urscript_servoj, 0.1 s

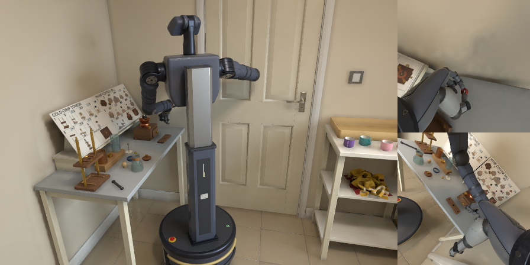R joints 61 60 -71 133 82 -58 -11, 361 -112 1047, 0 0 -100, 18 98 0, 96, tips 15 -12 123, 21 106 124, 4 106 125, -13 107 122, -28 104 102. L joints 37 3 -49 58 -4 -63 62, 632 57 800, 0 0 -100, -97 -25 0, 5, tips 18 -33 106, 19 -59 108, 7 -45 63, -10 -43 56, -22 -41 51. Torso joints 806. Base. Camera -1469 415 1541, 89 -27 -36, -30 -95 -3
servoj([1.0580, 1.0419, -1.2391, 2.3177, 1.4260, -1.0179, -0.2007]) # right
rq_move(0) # right
set_thumb([0.015, -0.012, 0.123]) # right
set_index([0.021, 0.106, 0.124]) # right
set_middle([0.004, 0.106, 0.125]) # right
set_ring([-0.013, 0.107, 0.122]) # right
set_little([-0.028, 0.104, 0.102]) # right
servoj([0.6431, 0.0481, -0.8474, 1.0054, -0.0636, -1.0915, 1.0778]) # left
rq_move(243) # left
set_thumb([0.018, -0.033, 0.106]) # left
set_index([0.019, -0.059, 0.108]) # left
set_middle([0.007, -0.045, 0.063]) # left
set_ring([-0.010, -0.043, 0.056]) # left
set_little([-0.022, -0.041, 0.051]) # left
set_torso([0.806])
set_base([0.000, 0.000, 0.0000])

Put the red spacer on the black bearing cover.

servoj([0.5843, 0.1707, -0.8096, 1.2705, -0.0127, -1.2204, 1.0242]) # left
rq_move(255) # left
set_thumb([0.018, -0.038, 0.103]) # left
set_index([0.019, -0.052, 0.105]) # left
set_middle([0.007, -0.044, 0.063]) # left
set_ring([-0.010, -0.044, 0.056]) # left
set_little([-0.021, -0.041, 0.051]) # left
set_base([0.000, 0.000, 0.0002])
